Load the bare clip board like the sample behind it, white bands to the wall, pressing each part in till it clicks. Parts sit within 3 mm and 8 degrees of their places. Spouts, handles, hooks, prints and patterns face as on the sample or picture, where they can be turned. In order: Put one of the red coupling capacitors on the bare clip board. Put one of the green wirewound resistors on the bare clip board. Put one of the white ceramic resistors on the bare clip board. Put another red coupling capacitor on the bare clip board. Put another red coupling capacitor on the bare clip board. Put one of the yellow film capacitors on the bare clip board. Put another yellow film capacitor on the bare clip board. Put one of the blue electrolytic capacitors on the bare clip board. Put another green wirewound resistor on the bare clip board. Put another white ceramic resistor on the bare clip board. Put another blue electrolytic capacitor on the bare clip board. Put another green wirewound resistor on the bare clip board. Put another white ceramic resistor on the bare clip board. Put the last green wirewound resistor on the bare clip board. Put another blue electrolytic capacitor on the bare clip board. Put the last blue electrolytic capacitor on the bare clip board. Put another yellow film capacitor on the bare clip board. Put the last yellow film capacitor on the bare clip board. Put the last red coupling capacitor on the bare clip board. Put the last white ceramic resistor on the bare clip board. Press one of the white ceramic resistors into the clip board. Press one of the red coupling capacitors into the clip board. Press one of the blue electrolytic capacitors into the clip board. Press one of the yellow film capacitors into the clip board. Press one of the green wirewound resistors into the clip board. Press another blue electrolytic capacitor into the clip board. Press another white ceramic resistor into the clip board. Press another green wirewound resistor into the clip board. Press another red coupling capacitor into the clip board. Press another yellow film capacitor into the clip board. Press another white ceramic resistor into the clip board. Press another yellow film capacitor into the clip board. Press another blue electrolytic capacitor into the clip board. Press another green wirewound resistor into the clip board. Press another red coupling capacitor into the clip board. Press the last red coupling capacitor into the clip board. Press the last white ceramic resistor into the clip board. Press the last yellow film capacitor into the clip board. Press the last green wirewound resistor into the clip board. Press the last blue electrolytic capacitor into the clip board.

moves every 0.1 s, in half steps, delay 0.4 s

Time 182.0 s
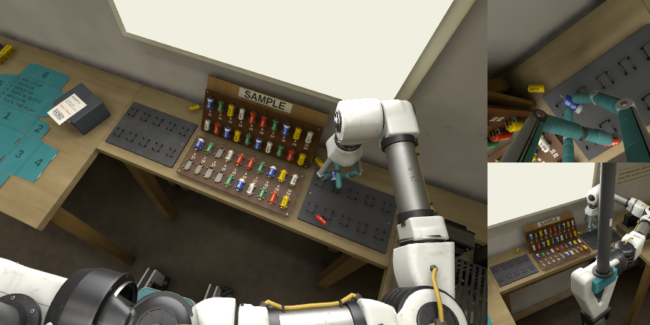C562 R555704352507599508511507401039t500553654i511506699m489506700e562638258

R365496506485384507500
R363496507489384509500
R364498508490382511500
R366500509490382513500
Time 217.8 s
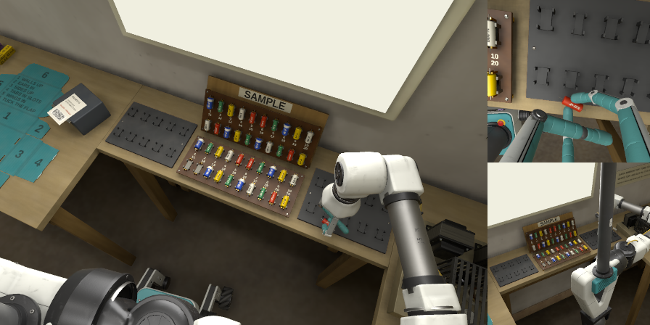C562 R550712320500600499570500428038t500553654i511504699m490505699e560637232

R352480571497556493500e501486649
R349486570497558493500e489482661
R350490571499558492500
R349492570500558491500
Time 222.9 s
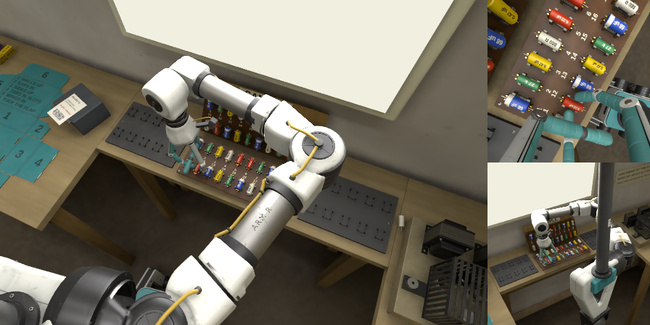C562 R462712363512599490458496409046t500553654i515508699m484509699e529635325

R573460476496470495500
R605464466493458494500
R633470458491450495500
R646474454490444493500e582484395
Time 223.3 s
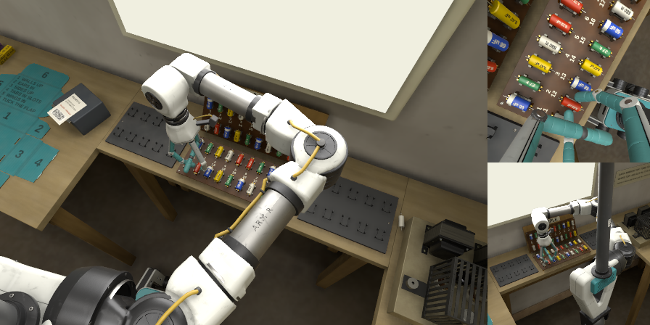C562 R463709363512599490459496409046t500553654i515508699m484509699e530634325

R653480451488440492500e579488388
R655484450485438491500e570488388
R655490450485438491500e564496384
R655492450483440492500e557500383
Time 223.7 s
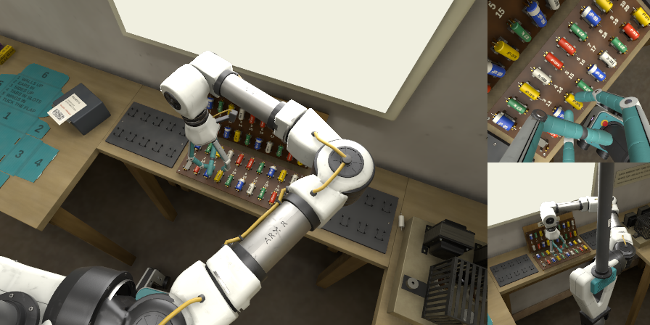C562 R481704358517598490481494402046t500553654i515508699m484509699e539631315

R655494450483440492500e551502379
R655496450481440491500
R655498450481440491500
R656498452479440492500
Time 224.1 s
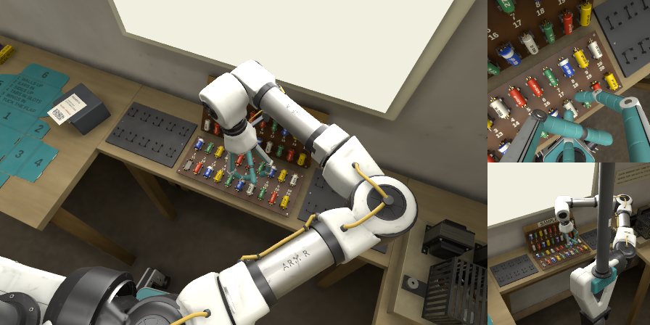C562 R503702351523597490510488401046t500553654i515508699m484509699e551629297

R658502451479440492500
R657504450478440490500
R657506450476440491500
R655508450476440491500
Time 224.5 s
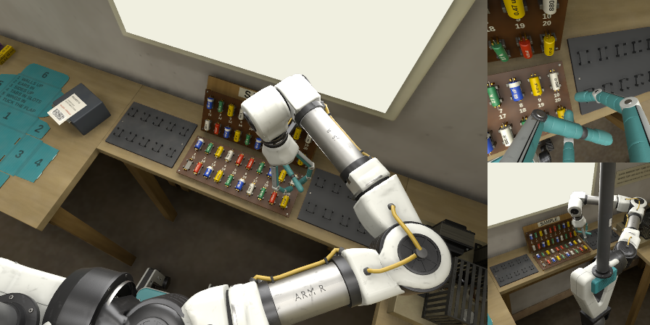C562 R532701343531594490544476413046t500553654i515508699m484509699e559629278

R655512450474442492500
R655516450474442492500
R650522453472444491500
R640528455474448492500
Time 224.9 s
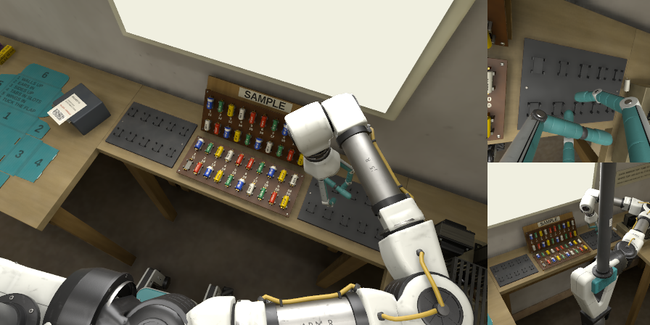C562 R559702335538592490568465436046t500553654i515508699m484509699e562632261

R615534464479458492500
R584538471484470494500
R549528482489482496500
hold
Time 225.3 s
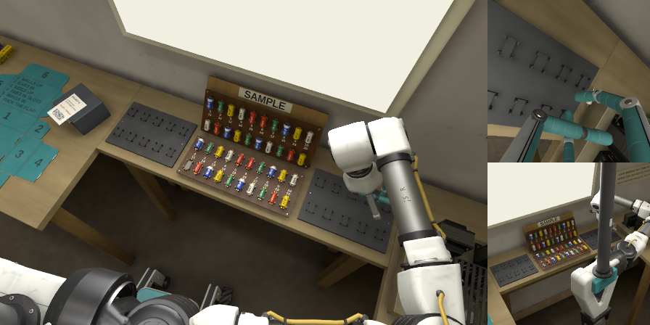C562 R584705328545589490582455465046t500553654i515508699m484509699e562635247

R506504495499496498500
R499498498
hold
hold
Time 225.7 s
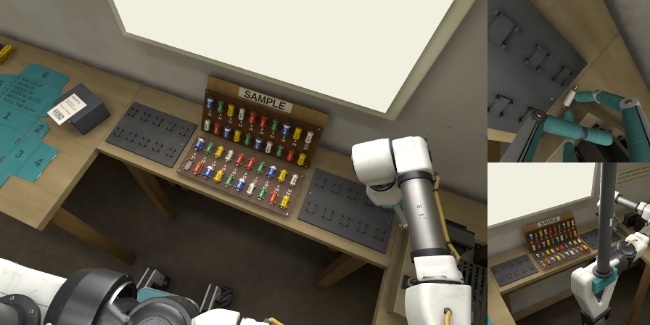C562 R597711324548587490585450482046t500553654i515508699m484509699e562636242

hold
hold
R496496500
hold
hold
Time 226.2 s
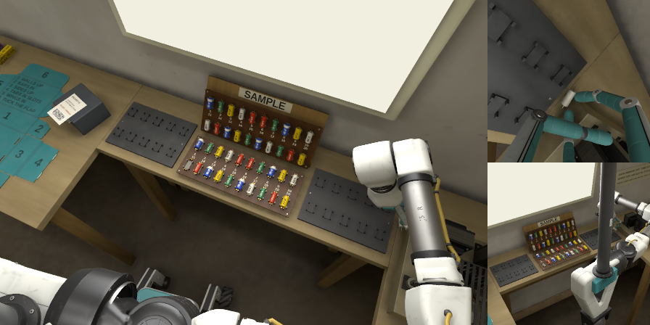C562 R599711324549586490585450484046t500553654i515508699m484509699e562636242

Ri510506501m491506501
R497496499
Ri507505500m493504500
hold
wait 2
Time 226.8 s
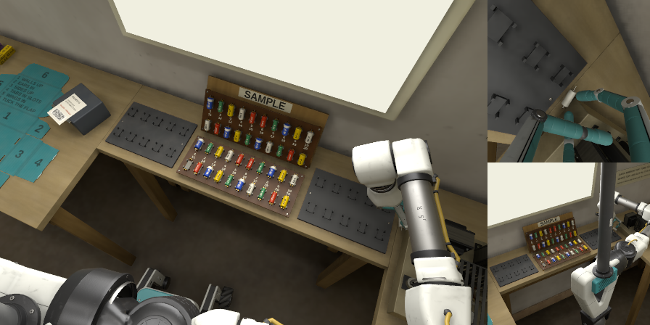C562 R598711324549587490585450484054t500553654i521511700m480512700e562636242

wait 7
R498508495
R496518491
R496526491
R497526493
R498522496
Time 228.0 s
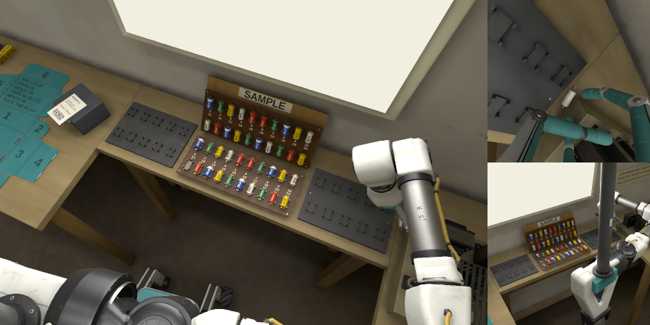C562 R598711324549587490585450484061t500553654i525514699m475514699e562636242

R497518499
hold
hold
hold
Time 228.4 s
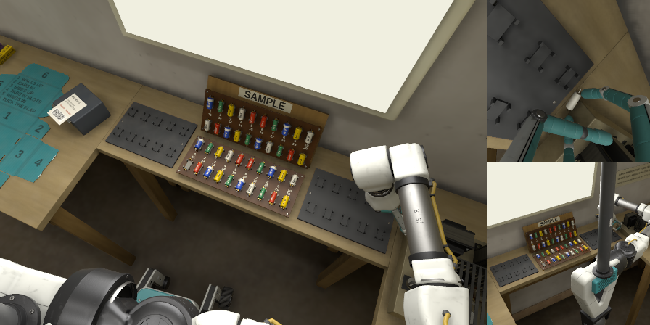C562 R598716323549586490585450484061t500553654i525514699m475514699e562637241

hold
Ri491495500m509494500
hold
Ri493496500m507496500
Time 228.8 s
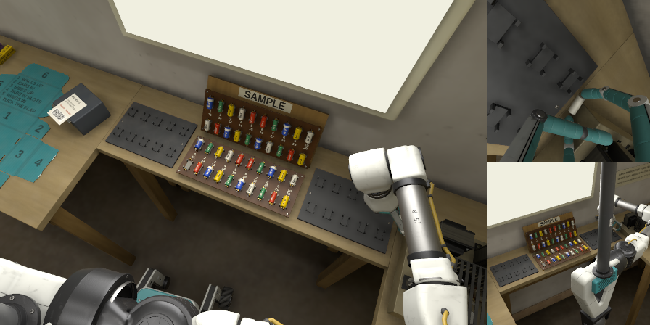C562 R598718323549586490585450484061t500553654i525514699m475514699e562637242

Ri495497500m505498500
Ri493497499m507498499
Ri490496499m510498499
Ri488497498m512498498
Ri486497496m514498496
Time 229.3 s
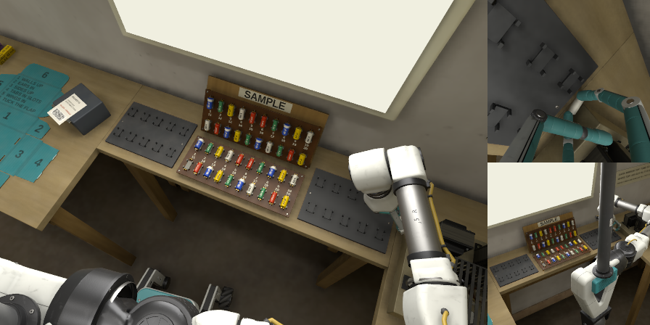C562 R598718323549586490585450484050t500553654i518510700m482509700e562637242

Ri484497494m516498494
hold
hold
hold
